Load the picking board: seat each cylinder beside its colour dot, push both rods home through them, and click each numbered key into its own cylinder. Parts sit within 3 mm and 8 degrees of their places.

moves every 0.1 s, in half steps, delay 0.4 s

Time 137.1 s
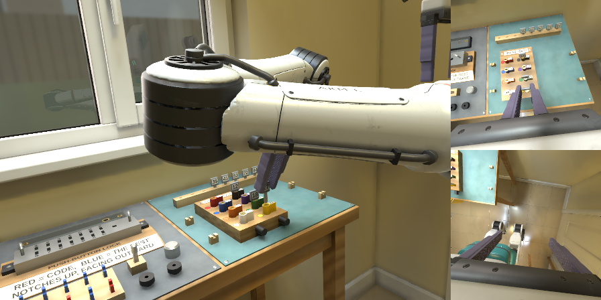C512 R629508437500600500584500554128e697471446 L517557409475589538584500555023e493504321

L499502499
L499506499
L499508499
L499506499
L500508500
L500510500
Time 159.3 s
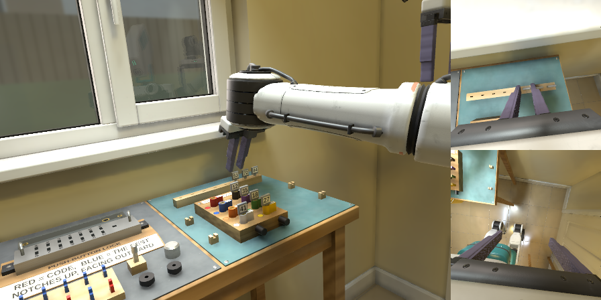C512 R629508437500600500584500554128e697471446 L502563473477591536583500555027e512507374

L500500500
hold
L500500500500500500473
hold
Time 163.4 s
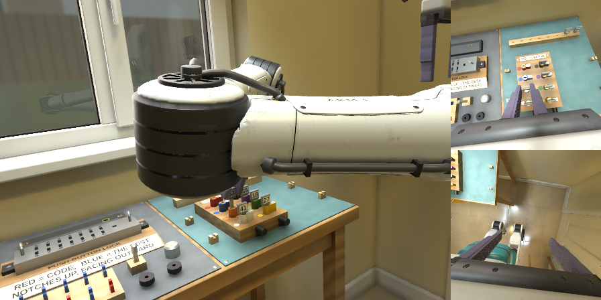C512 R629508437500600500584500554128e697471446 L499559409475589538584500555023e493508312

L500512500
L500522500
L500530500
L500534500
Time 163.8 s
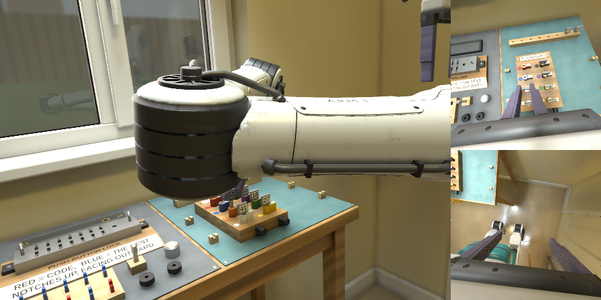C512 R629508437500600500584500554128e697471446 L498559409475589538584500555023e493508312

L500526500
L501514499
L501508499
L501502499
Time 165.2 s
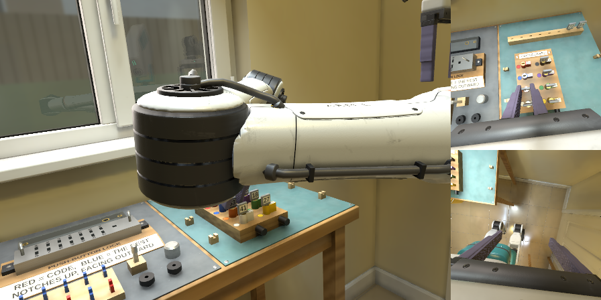C512 R629508437500600500584500554128e697471446 L499564409475589538583500555033e493510311

L501442504
L504438524
L508452551
L514474579499500499500e501468583
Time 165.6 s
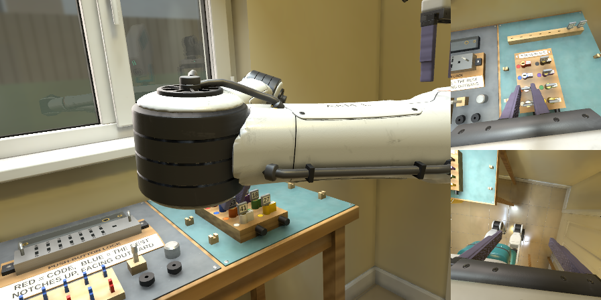C512 R629508437500600500584500554128e697471446 L499563408475589538583500555027e493509311

L517492599499500499500e507472600
L519504608
L519514608499500499500
L518518609
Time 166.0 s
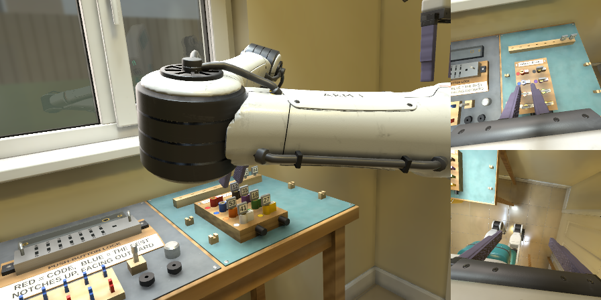C512 R629508437500600500584500554128e697471446 L499552414475589538584500555027e493505318

L518522609500500500500
L519526608500500500500
L518526606
L517528608
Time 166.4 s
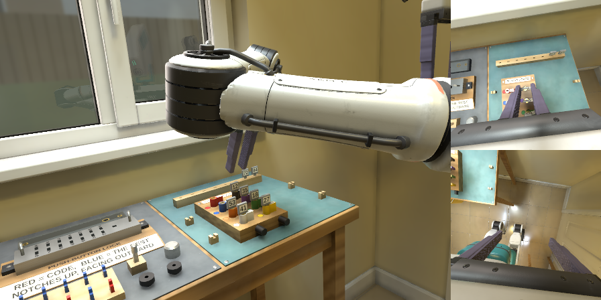C512 R629508437500600500584500554128e697471446 L504552440476590536583500555027e497501347

L517528602500500500500
L512522575
L507514544
L500506520
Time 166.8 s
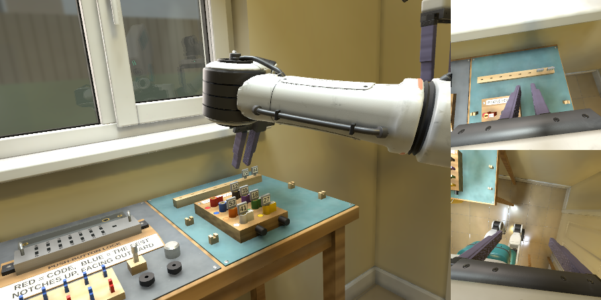C512 R629508437500600500584500554128e697471446 L508557463477591535583500555027e508503369

hold
hold
hold
hold
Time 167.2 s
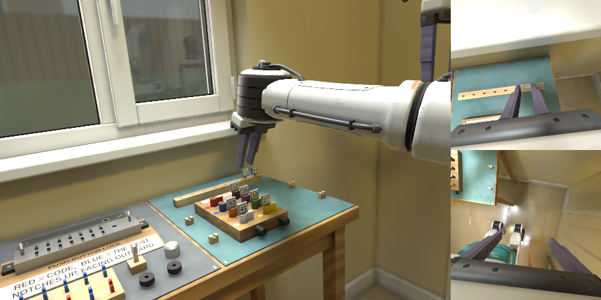C512 R629508437500600500584500554128e697471446 L510561477477591535583500555027e517506379

hold
hold
L500506500
L500514500
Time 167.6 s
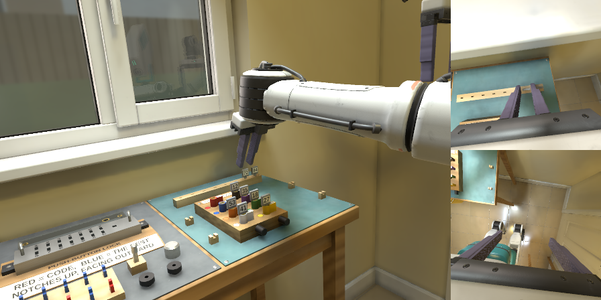C512 R629508437500600500584500554128e697471446 L510562478477591535583500555027e517506379

L500530500
L500540500
L500530500
hold
hold
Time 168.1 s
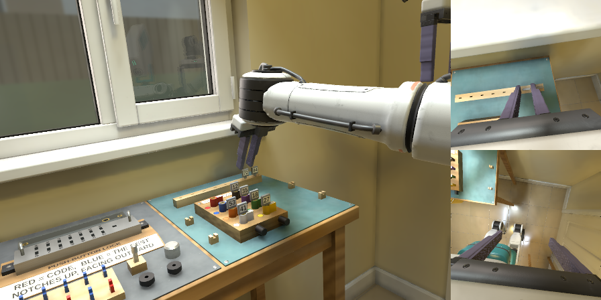C512 R629508437500600500584500554128e697471446 L510565477477591535583500555027e517507379

hold
L500498500500502500473
hold
L500500500500500500500
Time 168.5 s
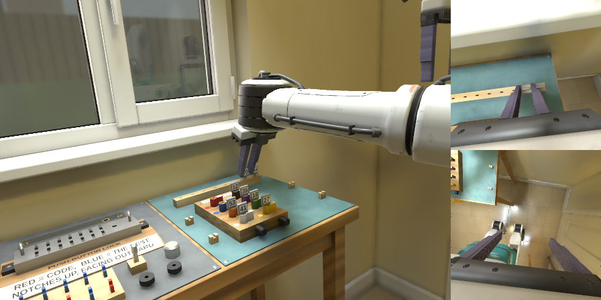C512 R629508437500600500584500554128e697471446 L510569477477591535583500555027e516509379

hold
hold
hold
L500478500
L500434500
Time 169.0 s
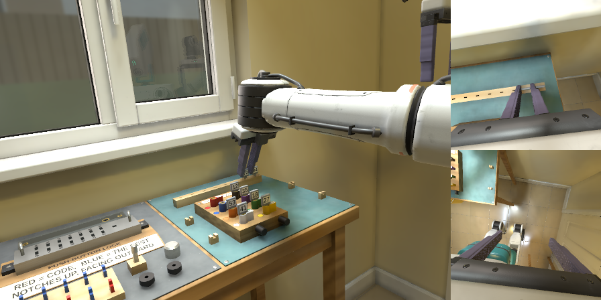C512 R629508437500600500584500554128e697471446 L510569477477591535584500555023e516509379

L493414479
L483430441
L473456411
L469472398
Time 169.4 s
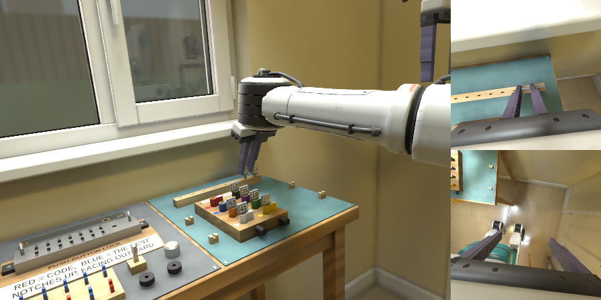C512 R629508437500600500584500554128e697471446 L510565477477591535584500555023e516508379

L471480394
L469486392
L468494391496500499500
L469498392
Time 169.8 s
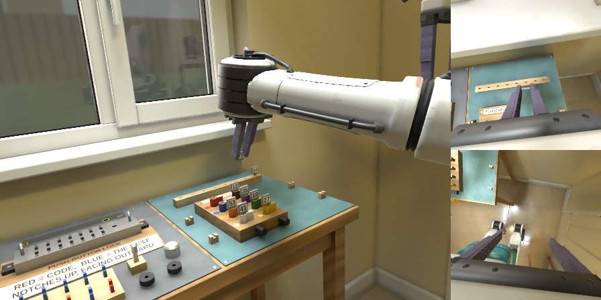C512 R629508437500600500584500554128e697471446 L505551460476590536584500555023e505500363

L469506392
L468518394
L473530411
L483540441
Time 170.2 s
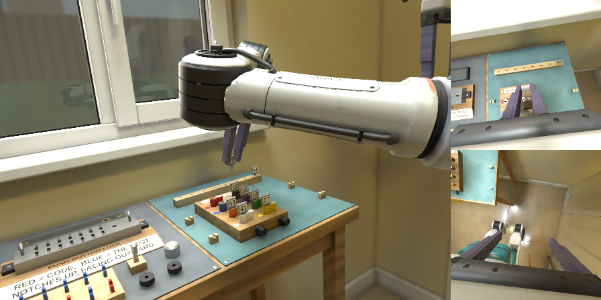C512 R629508437500600500584500554128e697471446 L499549437477591535584500555023e496501342

L492536469
L497518489
hold
hold
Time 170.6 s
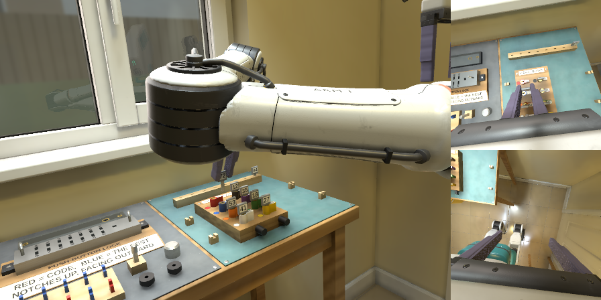C512 R629508437500600500584500554128e697471446 L493554418477591535584500555023e493506322

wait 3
L499504501
L499508501
L500508500
L500506500
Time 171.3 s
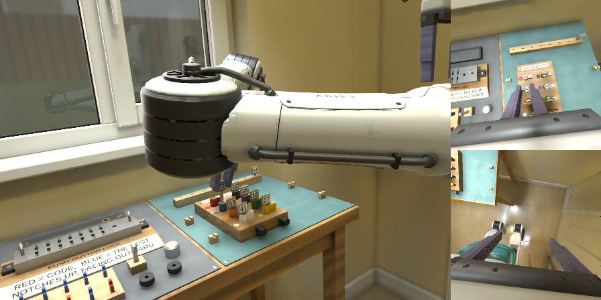C512 R629508437500600500584500554128e697471446 L493557417477591535584500555023e493507321

L500508500e500496494
L500510500
hold
hold
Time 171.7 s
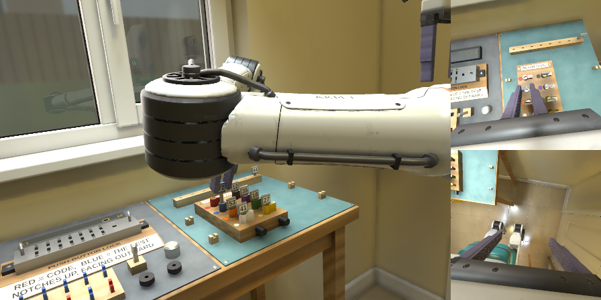C512 R629508437500600500584500554128e697471446 L493558417477591535584500555023e492507321

hold
L500512500
L500524500
L500532500
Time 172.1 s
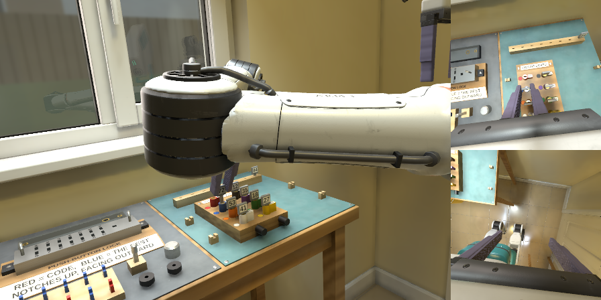C512 R629508437500600500584500554128e697471446 L493559417477591535584500555023e493507321

L500532500
L499528499
L499516499
L499512499
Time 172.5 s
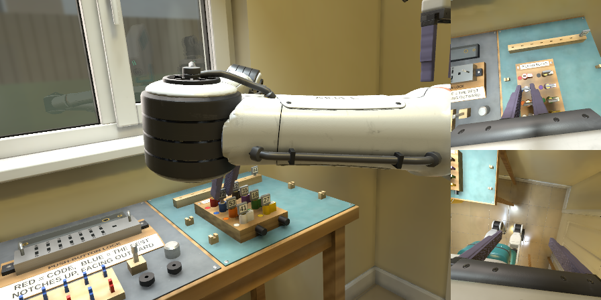C512 R629508437500600500584500554128e697471446 L493563417477591535584500555023e492508321

L499506499
L499504499
hold
hold
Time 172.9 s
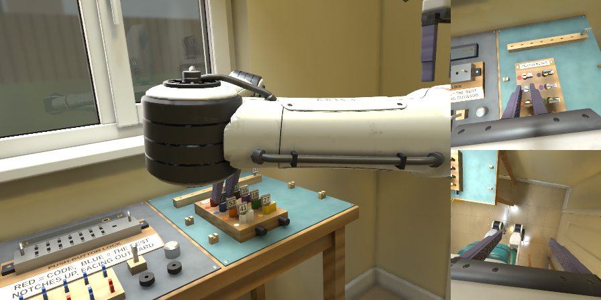C512 R629508437500600500584500554128e697471446 L493564417476590535584500555023e492509320

L499504499500500500510
L499504499500500500504
hold
hold
hold
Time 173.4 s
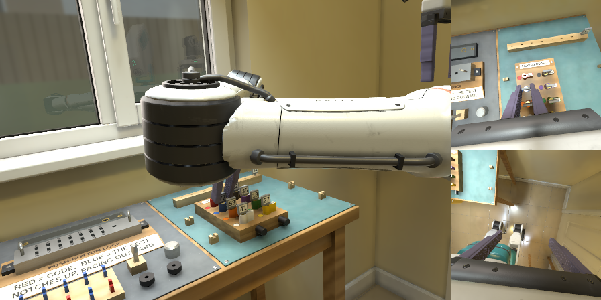C512 R629508437500600500584500554128e697471446 L493564417477591535584500555023e492509320

hold
L500482500
L500452500
L506438514
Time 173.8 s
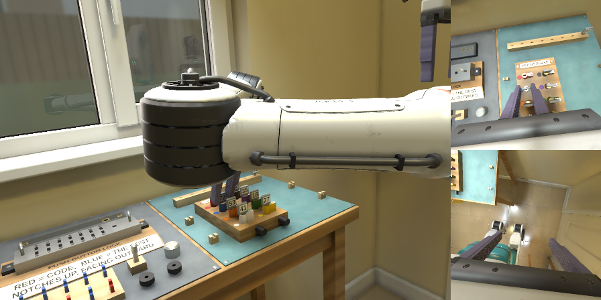C512 R629508437500600500584500554128e697471446 L493564417477591535584500555027e492509320

L515446535
L525464562
L532482586e514476593
L538498601e521480600
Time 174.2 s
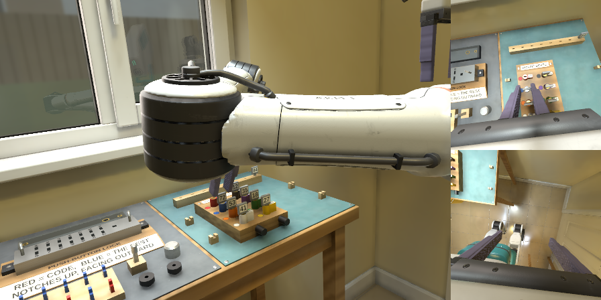C512 R629508437500600500584500554128e697471446 L493558417477591535584500555027e492507320

L541510603
L539516602
L539520602
L539522602
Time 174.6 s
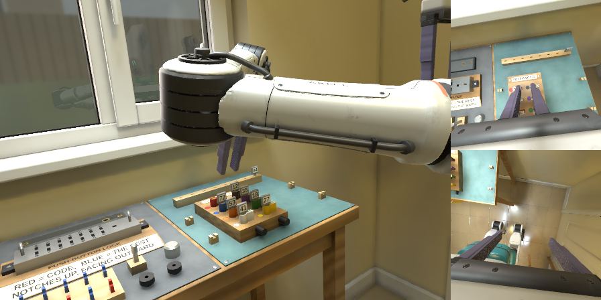C512 R629508437500600500584500554128e697471446 L499551433477591535584500555027e494502335

L539526602503500500500
L538526603
L538528601
L532524584
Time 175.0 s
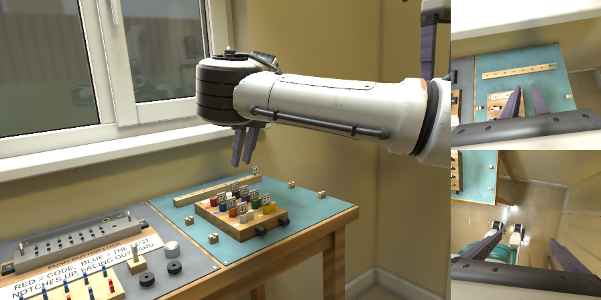C512 R629508437500600500584500554128e697471446 L509555458477591534584500555027e504502363

L520518557
L507510530
L503504511
L500502503
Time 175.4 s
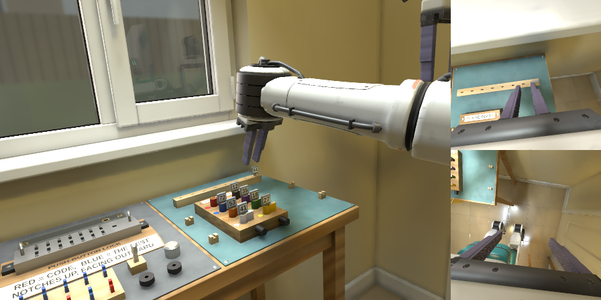C512 R629508437500600500584500554128e697471446 L516560477477591535584500555027e516504378

hold
hold
hold
hold
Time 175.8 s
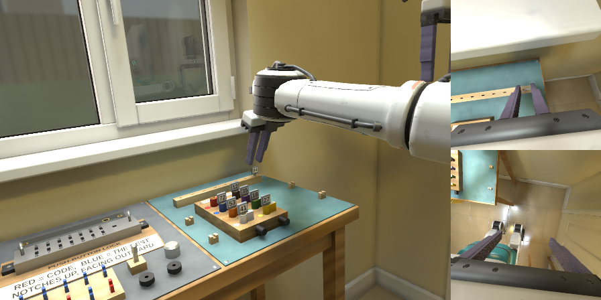C512 R629508437500600500584500554128e697471446 L518562483477591535584500555027e524506385

hold
L500506500
L501514499
L501530499
L500540500
L499528501
hold
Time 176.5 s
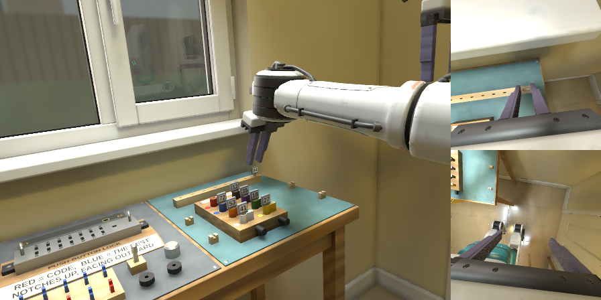C512 R629508437500600500584500554128e697471446 L518563483477591536584500555027e523507384

hold
hold
L500500500
L500500500500500500473
